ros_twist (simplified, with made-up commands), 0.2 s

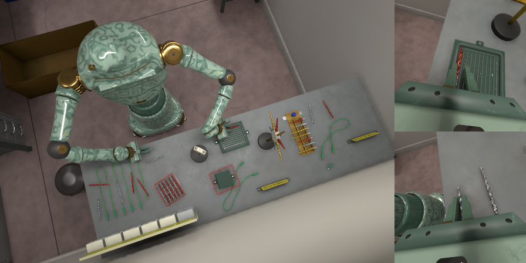R 420 -57 16, 1 67 -74, 100 -1 0, 8. L 453 450 36, 1 67 -74, 100 -1 1, 16. Base. Camera 672 162 1463, -18 7 -98, 31 95 1

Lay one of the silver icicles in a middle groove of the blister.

right_twist: {linear: {x: 0.002, y: -0.014, z: 0.035}, angular: {x: 0.00, y: 0.00, z: 0.00}}
right_gripper: {position: 0.006}
left_twist: {linear: {x: 0.000, y: -0.005, z: 0.027}, angular: {x: 0.00, y: 0.00, z: 0.00}}
left_gripper: {position: 0.016}
cmd_vel: {linear: {x: 0.000, y: 0.000}, angular: {z: 0.00}}
